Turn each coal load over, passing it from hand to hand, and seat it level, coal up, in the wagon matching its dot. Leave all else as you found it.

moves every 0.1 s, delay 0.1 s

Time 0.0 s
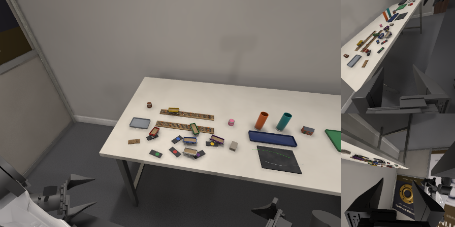C541 R558652297433540563433503426075 L433646318578549539532522408075

hold
L497504500501504503500
L493511501502509509500
L488517504504516514500
L483522508506522520473
L479526515509527524500
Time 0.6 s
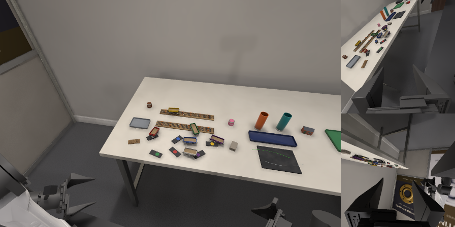C541 R558652297433540563433503426075 L432648319577554533523526406053

L476527521510531526500
L475528528512533528500
L474528534513535530500
L476528542515536531500
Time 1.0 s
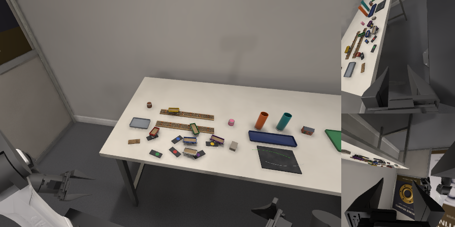C541 R558652297433540563433503426075 L427652325572566520494536407048

L478528550516537531500
L480528558517537531500
L482528566519537531500
L487526572520536530500
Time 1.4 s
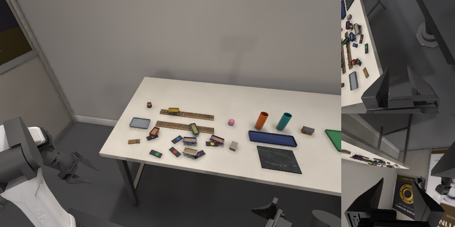C541 R558652297433540563433503426075 L423659341555583509449542425048

L493523577521535529500
L501520581521533528500
L509517581522531526500
L517515579522529524500
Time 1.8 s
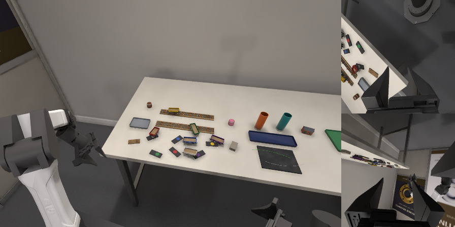C541 R558652297433540563433503426075 L424662360540591511423540451048

L524513577522528523500
L531511576522526521500
L536509576522524520500
L542507575523523518500
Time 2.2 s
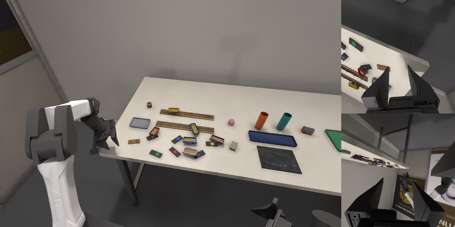C541 R558652297433540563433503426075 L435664383526594523406529484048

L548506573523522517500
L553505568523521515500
L558504563523519514500
L562503556522518513500
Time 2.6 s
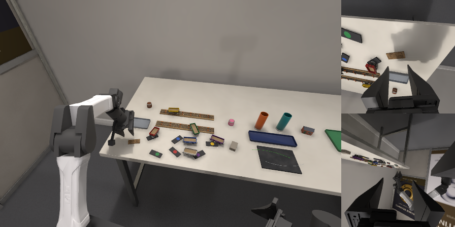C541 R558652297433540563433503426075 L448665398520591535402519506048

L565501550522517511500
L563500543520515509500
L556499535517513508500
L543500527514510506500
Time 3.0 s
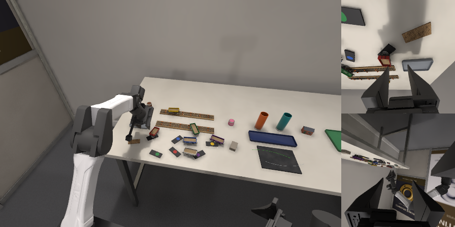C541 R558652297433540563433503426075 L468664410520586548404509526048

L530501521510507505500
L517502515507504504500
L507504512
hold
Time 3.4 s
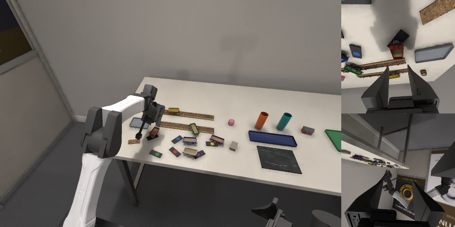C541 R558652297433540563433503426075 L478662414522582553406504533048

hold
L499508507
L498519503501501502500
L497531499500501502500
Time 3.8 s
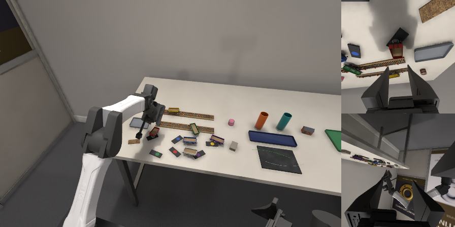C541 R558652297433540563433503426075 L478662414521581554406503533048

L495541495498501503500
L494547490
L494543491496501503500
L495535495
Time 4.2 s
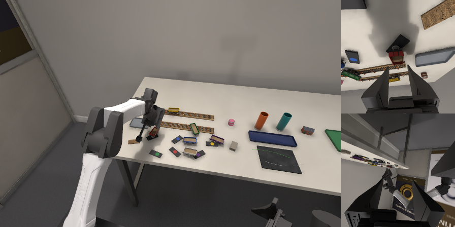C541 R558652297433540563433503426075 L478668413521582553406502534048

L496528498
L497523499499501502500
hold
hold
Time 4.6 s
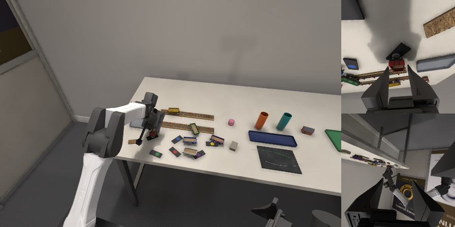C541 R558652297433540563433503426075 L477672412521582553406502534048

hold
hold
L497517498498500502479
hold
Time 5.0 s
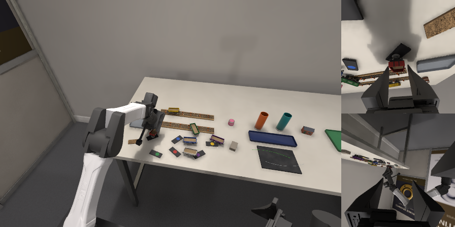C541 R558652297433540563433503426075 L477673412521582553406502534044

hold
L497516498498500502494
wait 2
L501495508504501500500
L503474518510502497500
L501458526517502494500
L497448531523502492500
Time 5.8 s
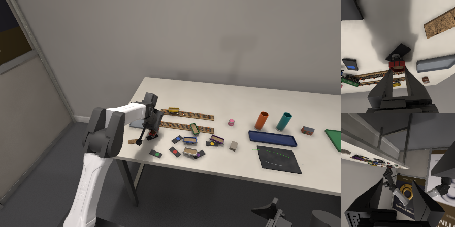C541 R558652297433540563433503426075 L477673413521582553406502534030

L493455528524502492500
L489471520
L491498513514501495500
L496524506506502497500
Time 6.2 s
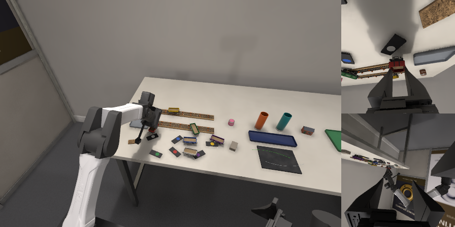C541 R558652297433540563433503426075 L476667417525574563406502535030

L500532501
L503529501500502499500
L502527502
L501527499
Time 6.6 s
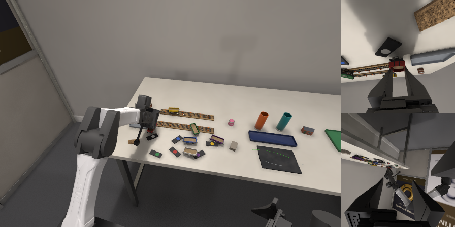C541 R558652297433540563433503426075 L475671418526570567406502535030

L500524498
L500520498499502500500
hold
hold
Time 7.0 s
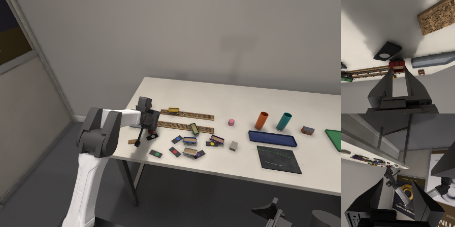C541 R558652297433540563433503426075 L475673419526569567406502535030

hold
hold
L499520494497502501514
hold
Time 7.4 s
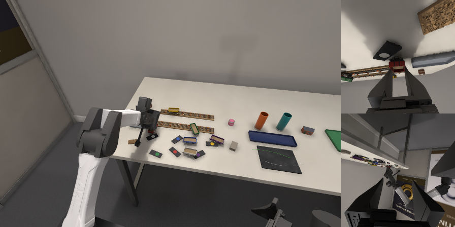C541 R558652297433540563433503426075 L475673419527569567406502535032

hold
L499520494
L500507496498501500500
L501485499500501500500
L502468501501501499500
L502459503502501499500
L502451505
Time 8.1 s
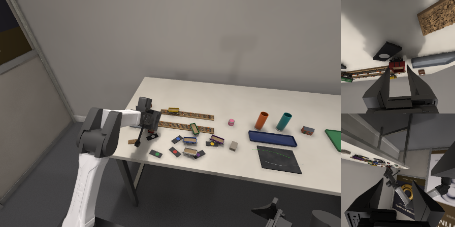C541 R558652297433540563433503426075 L475673419526570566406502535044

L502444508
L502443509507501498500
L502450507
L501461505
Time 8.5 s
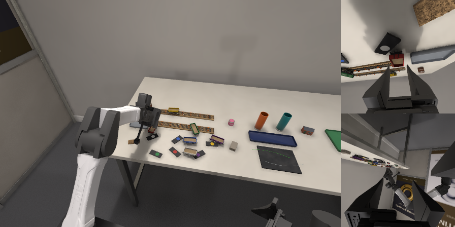C541 R558652297433540563433503426075 L475667419526570566406502535044

L501471503
hold
hold
hold
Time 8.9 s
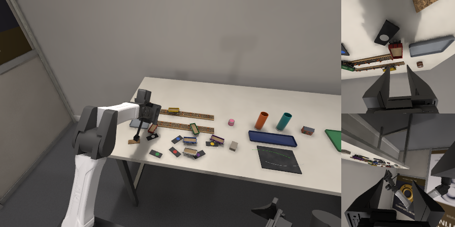C541 R558652297433540563433503426075 L475662420527569568406502535044

R501494510496502499500 L501472500501493493500
R501488521491504499500 L501465497500484486500
R501477538489505498500 L501452497501476477500
R499467554490505497469 L500440497503469470500
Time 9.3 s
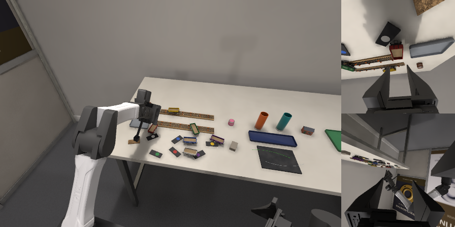C541 R558652297433542561433501426075 L475662419526569567406504533044

R498465562492505496500 L498436492504465465500
R495471564492505495500 L497438490504463462500
R491478563490505495500 L495442487504463460500
R488484563490505495500 L495447485503463458500
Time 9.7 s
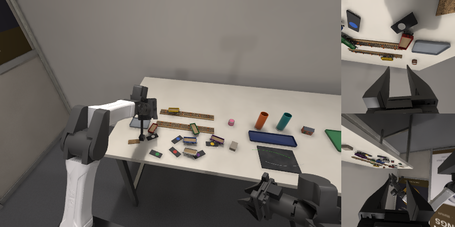C541 R556642314435546560432499427044 L476650416525563573404528509044

R484489564490505495500 L494449485502464457500
R481494565490505495500 L494449486502464455500
R475499564490505495500 L492449487503465454500
R470504563490505495500 L491449487503466454500
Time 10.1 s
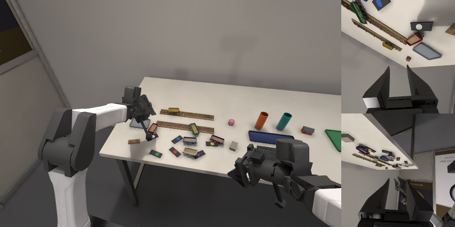C541 R551636334437552558431498428044 L475640409523556579420557482044

R465510561490506495500 L489451485504467454500
R462516559491506494500 L487453484504469454500
R460522557491506494500 L486457482504471456500
R458528555491506494500 L484460482504473458500
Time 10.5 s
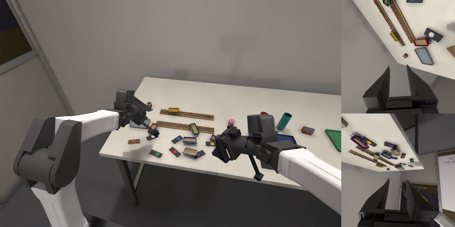C541 R541635353440556557430497429044 L473631403519549585454581464044

R456533550491506494500 L483464483504476462500
R454538544492506494500 L482467484505479466500
R452543536492505494500 L483472486504483471500
R450548529492505493500 L484477489504486477500
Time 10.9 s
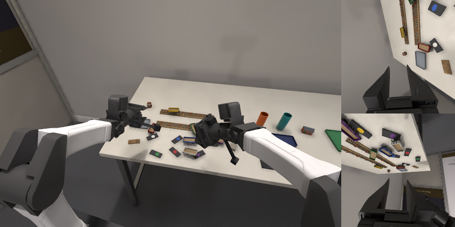C541 R527640370443560556428498430044 L470624397517543589490590458044

R448553524 L487481492504489481500
R447556520494504494500 L489484495504491486500
R454555513 L491488496
R463552508496503496500 L493491497503495495500
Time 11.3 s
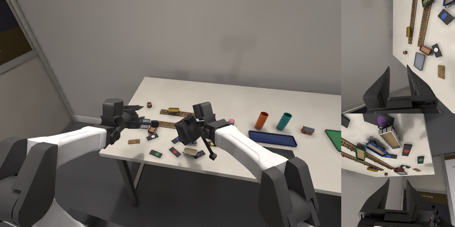C541 R511650380446563555428499431044 L468620394515539591511591459044

R474541506498503497500
R484528508500503499500 L494492499503497499500
R491515509502503500500
hold
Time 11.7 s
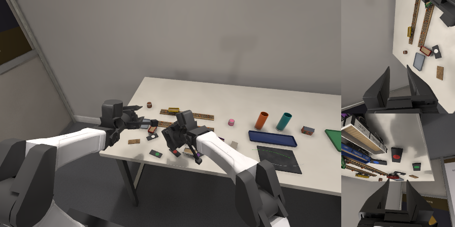C541 R500663381448566554428499431044 L467620393515538591515590460044

hold
hold
R500514506502500502500
R502525504501497503500
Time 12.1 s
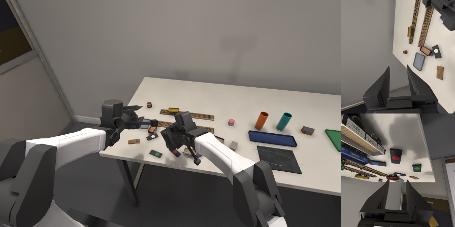C541 R500663382448566555427500431044 L467620393514538591515590460044

R507536503
R511547499498497502500
R514549498497498501500
R513544500498498501500
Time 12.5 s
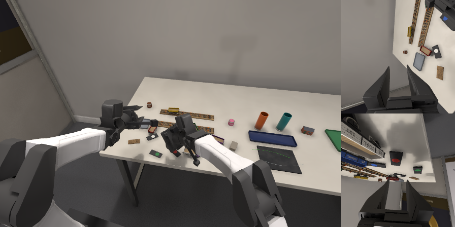C541 R501668382446565554428499431044 L467620393514538591515590460044

R509538500499498501500
R505534499
R502530497
R500526497498498500500
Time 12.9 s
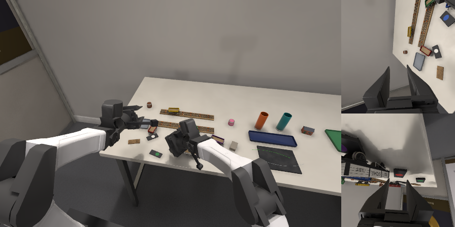C541 R504674383446565554428498431044 L467620393514538591515590460044

R500523497498498500500
hold
hold
hold
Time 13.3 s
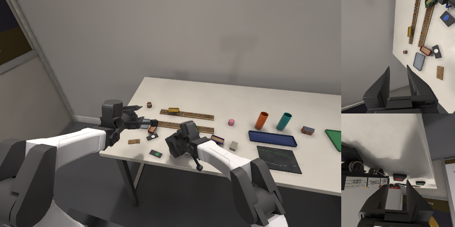C541 R504676382446565554428497431044 L467620393514538591515590460044

R500516498499498500478
hold
hold
R501516498499498500493
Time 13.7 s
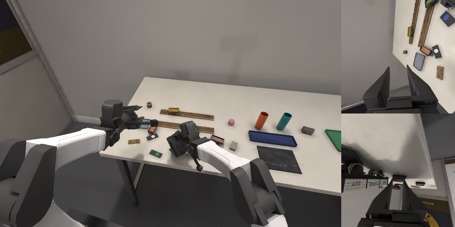C541 R504677382446565554428497431026 L467620393514538591515590460044

hold
hold
R499490493499500504500
R499464489499503509500
R502444489497508516500
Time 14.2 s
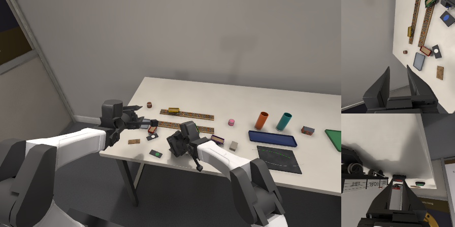C541 R504676382445564554428497431026 L467620393514538591515590460044

R505428492494513523500 L498493499503499499500
R509421503492518531500 L513493501503502499500
R514423512491522537500 L532495501503506499500
R520435513487524540500 L554497497503512500500
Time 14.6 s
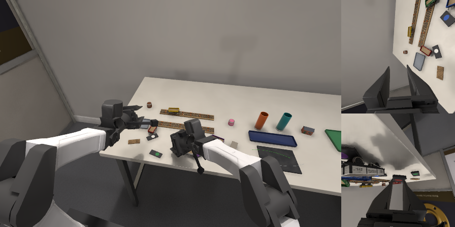C541 R506666378442561554423481439026 L468620393515538591514590460044

R523450508483524541500 L573499491503518500500
R522459502480523542500 L582499485502521500500
R520459498479521543500 L582496479503521500500
R517453497479519544500 L580493475503521500500
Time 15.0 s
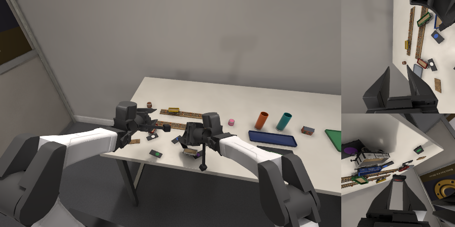C541 R515657381439551561422449464026 L487622389529539588508590457044

R517445498481518545500 L579492472504521499500
R520439499482517545500 L578494469503521499500
R524436498482516546500 L577497465503521499500
R528437495482515546500 L575500460502521500500
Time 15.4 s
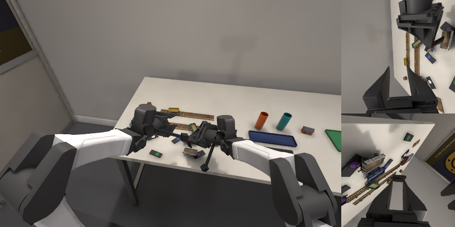C541 R522652380435542563441420492026 L508622380545538581500590457044

R532438492481514545500 L572500456503520500500
R534441489480512544500 L563500458503518499500
R535444488481510542500 L552499464503516499500
R535448487483508539500 L538498474503512499500
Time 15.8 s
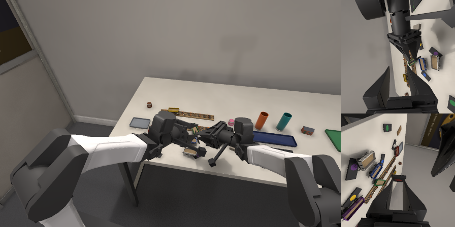C541 R532644379432531566474405518026 L527624367559539571491590458044

R533453486485507535500 L527497483502509499500
R527459486488505528500 L518495491
R521463486491503523500
R513466488495501518500
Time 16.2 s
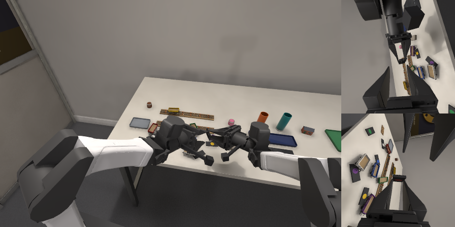C541 R543638376431523569504407536026 L534624361564539566488590459044

R508468489498500514500
R503473491500499509500
R501478493502499504500
hold
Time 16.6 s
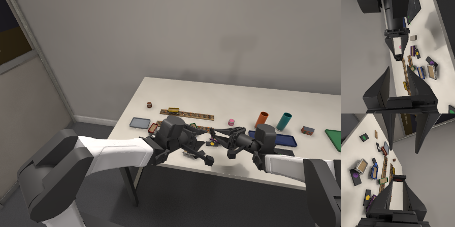C541 R545634374430520569515410541026 L534624361564539566488590459044

hold
hold
hold
R501484495 L516496504503504497500
L523497509
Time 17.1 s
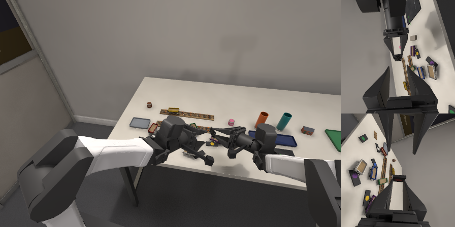C541 R545634374430519569515410541026 L534624361564539566488590459044

L525501517
L524505523503503497500
L521506522
L517507520
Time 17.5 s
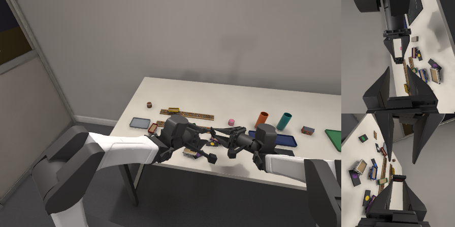C541 R545634374430519569515410541026 L538626364565538566488591459044

L515505515
L512501513
L510498511
L508496510
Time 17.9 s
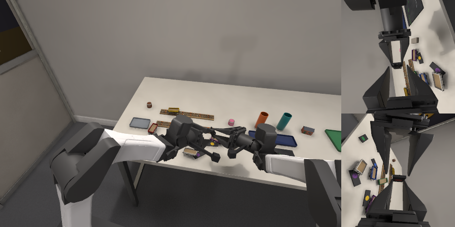C541 R545634374430519569515410541026 L541630368566538565488591459044

hold
hold
hold
hold
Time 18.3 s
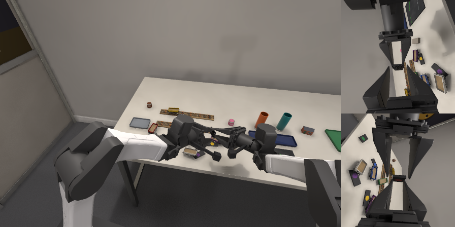C541 R545634374430519569515410541026 L542629369566537565489591460044

L504497506502501499478
hold
hold
L504498506502501499493
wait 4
R500484495503499501518
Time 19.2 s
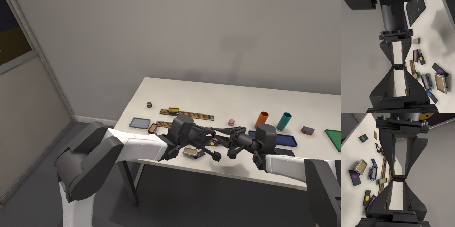C541 R545634374430519569515410541026 L543629369566537565489591460026

hold
hold
L503497506
R504483490504498500500 L494499503503502504500
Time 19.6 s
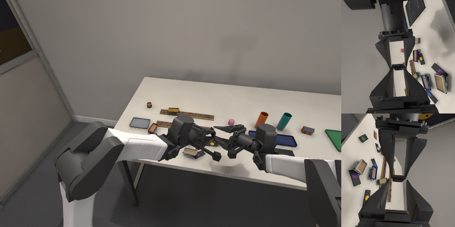C541 R545634374430519569515410541044 L543630369566537565489591460026

R511480482505497500500 L476505497505505513500
R517478475506497499500 L463513501509507522500
R522478471 L456523511512509531500
R522479473506498499500 L451528524515509537500
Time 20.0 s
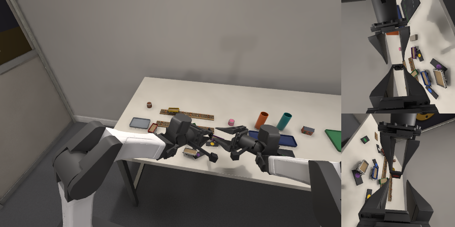C541 R548633371430520568515410541044 L538632370564540565480591464026

R518481475506499499500 L450531535517510542500
R512485480 L449531541518511545500
R506487485 L449530545518514546500
L445536544516515547500
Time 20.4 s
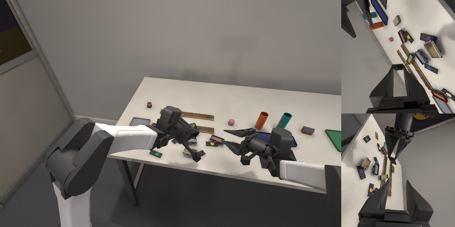C541 R553631366431519569515410541044 L525637379554549569450584479026

L441543540512516549500
L436544537509518550500
L434540536507519550500
L432534535506521550500
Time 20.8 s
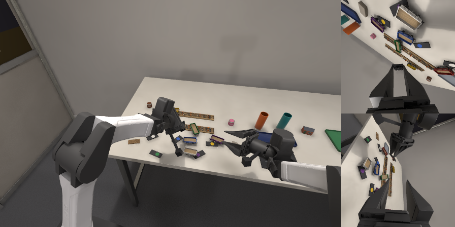C541 R554631365430519569515410541044 L511645392541558570420560496026

L431530534504522549500
L429529531502523548500
L426529529500524547500
L426529527498524545500
